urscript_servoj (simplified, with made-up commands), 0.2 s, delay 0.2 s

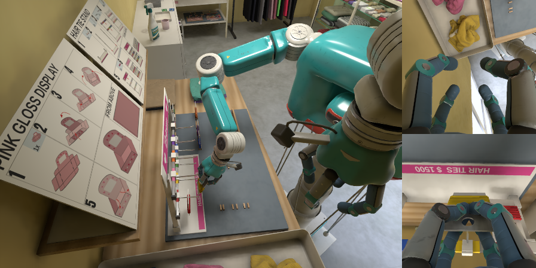R joints 68 42 -83 99 52 -81 61, 498 -197 140, 34 -21 -92, 91 31 26, 1, tips 0 -7 123, 7 0 122, 0 8 122, -8 0 122. L joints 114 41 -75 62 -67 109 -40, 503 142 551, 0 0 -100, 0 -100 0, 42, tips 0 28 123, 28 0 123, 0 -28 123, -28 0 123. Torso joints 566. Base. Camera 750 185 861, -37 -58 -72, -82 57 -3
right: servoj([1.1907, 0.7251, -1.4540, 1.7257, 0.9096, -1.4077, 1.0705])
right: rq_move(252)
right: set_thumb([0.000, -0.007, 0.123])
right: set_index([0.007, 0.000, 0.122])
right: set_middle([0.000, 0.008, 0.122])
right: set_ring([-0.008, 0.000, 0.122])
left: servoj([1.9954, 0.7103, -1.3141, 1.0835, -1.1698, 1.8969, -0.7001])
left: rq_move(170)
left: set_thumb([0.000, 0.028, 0.123])
left: set_index([0.028, 0.000, 0.123])
left: set_middle([0.000, -0.028, 0.123])
left: set_ring([-0.028, 0.000, 0.123])
set_torso([0.566])
set_base([0.000, 0.000, 0.0000])

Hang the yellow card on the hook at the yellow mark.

right: servoj([1.1884, 0.7206, -1.4590, 1.7042, 0.8923, -1.3966, 1.0604])
right: rq_move(255)
right: set_thumb([0.000, 0.003, 0.117])
right: set_index([-0.009, -0.001, 0.112])
right: set_middle([0.001, -0.006, 0.113])
right: set_ring([0.006, -0.001, 0.113])
left: set_index([0.029, 0.000, 0.123])
left: set_middle([0.000, -0.029, 0.123])
left: set_ring([-0.029, 0.000, 0.123])
set_base([0.000, 0.000, -0.0003])
